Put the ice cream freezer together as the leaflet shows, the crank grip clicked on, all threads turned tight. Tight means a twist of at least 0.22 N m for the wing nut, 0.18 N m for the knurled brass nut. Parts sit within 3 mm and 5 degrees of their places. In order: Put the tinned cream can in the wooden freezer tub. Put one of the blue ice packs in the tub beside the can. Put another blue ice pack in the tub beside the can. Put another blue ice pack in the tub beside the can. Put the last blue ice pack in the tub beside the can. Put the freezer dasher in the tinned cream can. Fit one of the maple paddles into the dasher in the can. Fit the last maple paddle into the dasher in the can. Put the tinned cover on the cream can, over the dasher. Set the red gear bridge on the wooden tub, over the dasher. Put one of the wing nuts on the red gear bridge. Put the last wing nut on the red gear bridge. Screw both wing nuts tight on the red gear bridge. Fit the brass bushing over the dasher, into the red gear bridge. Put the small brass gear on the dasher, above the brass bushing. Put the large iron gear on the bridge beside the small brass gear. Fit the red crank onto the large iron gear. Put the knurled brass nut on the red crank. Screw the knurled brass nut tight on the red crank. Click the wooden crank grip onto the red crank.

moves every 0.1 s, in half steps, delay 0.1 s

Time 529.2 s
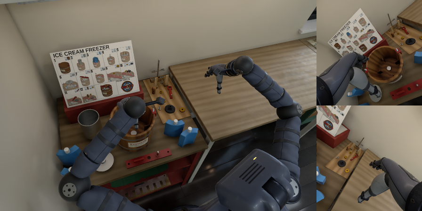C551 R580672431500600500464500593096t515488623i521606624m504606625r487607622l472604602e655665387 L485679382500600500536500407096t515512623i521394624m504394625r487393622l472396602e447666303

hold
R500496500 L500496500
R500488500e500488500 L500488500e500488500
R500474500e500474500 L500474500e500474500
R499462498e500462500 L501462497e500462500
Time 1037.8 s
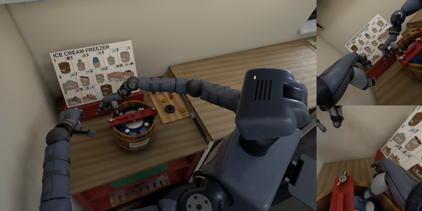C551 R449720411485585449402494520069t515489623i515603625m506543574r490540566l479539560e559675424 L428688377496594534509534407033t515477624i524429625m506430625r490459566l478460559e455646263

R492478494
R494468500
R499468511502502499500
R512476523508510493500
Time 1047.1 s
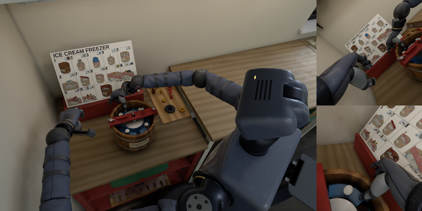C551 R459725429491596474413505548064t514494623i515603625m506543574r490540566l479539560e565666432 L429688377496594534509534407033t515477624i524429625m506430625r490459566l478460559e455646263

R500484500t501496500
R500478500
R500470500t501498500
R500468500
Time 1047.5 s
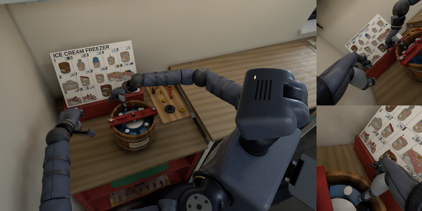C551 R459721429490596474413504548068t514490623i515603625m506543574r490540566l479539560e565665433 L428688377496594534509534407033t515477624i524429625m506430625r490459566l478460559e455646263

R499468498
R499474498
R500486500
hold
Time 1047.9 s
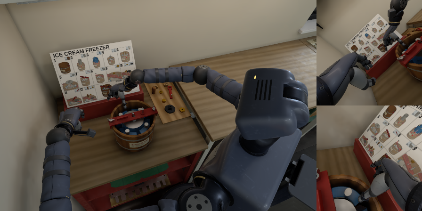C551 R458715429490596474413504548069t515489623i515603625m506543574r490540566l479539560e565662434 L429688377496594534509534407033t515477624i524429625m506430625r490459566l478460559e455646263

hold
R502474499
R508450499
R537444496506494504500e540472531
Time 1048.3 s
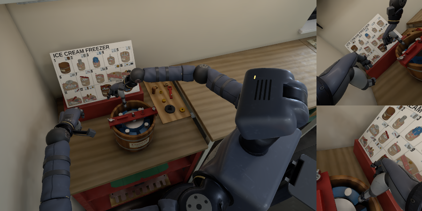C551 R459712429490596474413504548069t515489623i515603625m506543574r490540566l479539560e565662435 L428688378496594534509534407033t515477624i524429625m506430625r490459566l478460559e455646263

R570454493511488509500e577478546
R595462493516486511500e601486548
R607468491517484513500e611490543
R610470488518482515500e617490534
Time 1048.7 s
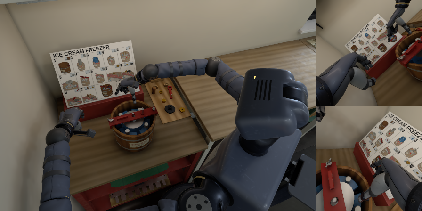C551 R474702428486597483409494541069t515489623i515603625m506543574r490540566l479539560e579657443 L428688377496594534509534407033t515477624i524429625m506430625r490459566l478460559e455646263

R610472488518482515500
R610472488517482513500
R611472490516484516500
R611472490516484516500
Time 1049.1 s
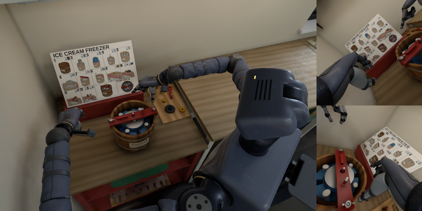C551 R497696426476597493406479528069t515489623i515603625m506543574r490540566l479539560e605655448 L428688377496594534509534407033t515477624i524429625m506430625r490459566l478460559e455646263

R611472490514484516500
R609472491514484516500
R607474491514486516500
R586478492511488513500
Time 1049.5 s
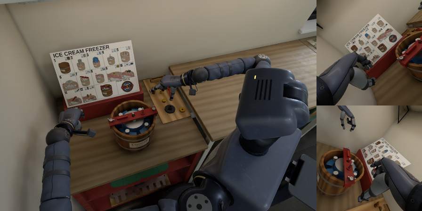C551 R520689424464593501408464514069t515489623i515603625m506543574r490540566l479539560e634651445 L429688378496594534509534407033t515477624i524429625m506430625r490459566l478460559e455646263

R561486494508490510500
R531494498
hold
R500500500500500500500
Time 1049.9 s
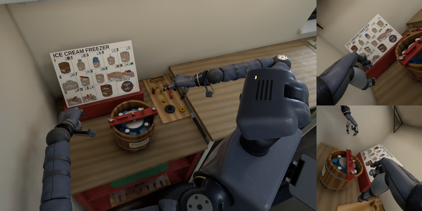C551 R531687423458591504410458507069t515489623i515603625m506543574r490540566l479539560e651645437 L429688377496594534509534407033t515477624i524429625m506430625r490459566l478460559e455646263

hold
hold
hold
Lt500504501i500495501m500504498
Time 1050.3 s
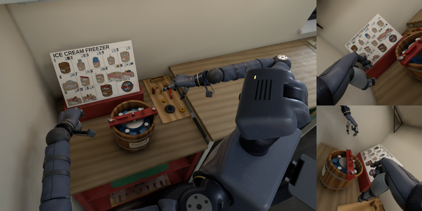C551 R531687423458591504410458507069t515489623i515603625m506543574r490540566l479539560e652645437 L429688377496594534509534407033t515477624i524429625m506430625r490459566l478460559e455646263

Lt499514502i497483502m499517487
Lt499526501i495473500m499526468
Lt500529498i494472497m500522458
R500500500 Lt501522497i494482496m501510468
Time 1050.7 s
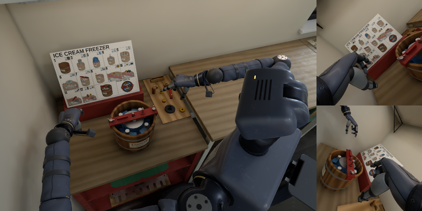C551 R531687423458591504410458507069t515489623i515603625m506543574r490540566l479539560e652645437 L429688377496594534509534407057t514501626i519403626m505456594r490459566l478460559e455646263

Lm501500483
Lm500500493
Lm500500496
hold
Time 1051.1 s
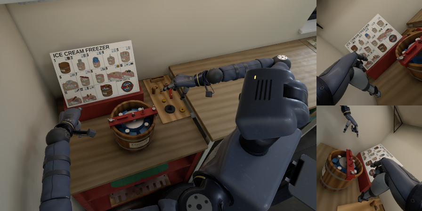C551 R531687423458591504410458507069t515489623i515603625m506543574r490540566l479539560e651645437 L429688377496594534509534407071t515512623i515395623m506457576r490459566l478460559e455646263

hold
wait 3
L520504502498514501500t500498501i500502501
L540508506498528501500
L551510508498536501500
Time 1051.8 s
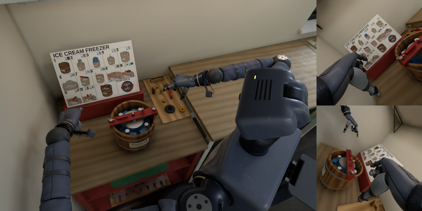C551 R531687423458591504410458507069t515489623i515603625m506543574r490540566l479539560e651645437 L430688378497594534505534406071t515512623i515395624m506457575r490459566l478460559e455646263

L553510507498538501500e498514518
L554510509498538501500
L553510507498538501500
L553510507498540501500
